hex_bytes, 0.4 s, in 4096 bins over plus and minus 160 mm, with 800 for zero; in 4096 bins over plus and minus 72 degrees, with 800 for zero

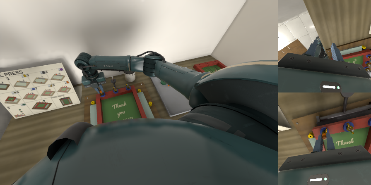R -241 451 357, 0 100 1, 95 0 32, 14. L -450 329 -6, 0 100 -1, 24 1 97, 45. Base. Head -31 53. Camera 1366, 0 80 60, 100 0 0

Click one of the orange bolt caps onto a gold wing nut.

7FE807827800800800FFD800800800800800800969800800800800800
